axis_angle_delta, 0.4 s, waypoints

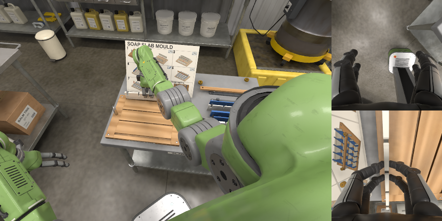R 642 -287 73, -4 -1 -100, -77 63 2, 3, tips 18 -9 145, 18 9 146, -18 9 145, -18 -10 146. L 477 268 128, 0 0 -100, 0 -100 0, 126, tips 18 74 147, 18 -74 147, -18 -74 147, -18 74 147. Base. Head -33 55. Camera 95 -40 765, 48 -31 -82, -55 -84 0

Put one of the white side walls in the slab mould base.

right position: -0.1 0.1 -0.5; rotation: 0.41 0.57 -0.72 0.5; gripper: 0.0; thumb: 0.0 2.9 -2.0; index: 0.0 -4.3 -3.4; middle: 0.0 -4.2 -3.4; ring: 0.0 4.3 -3.4
left position: 0.0 0.0 0.0
base: 0.0 0.0 0.0
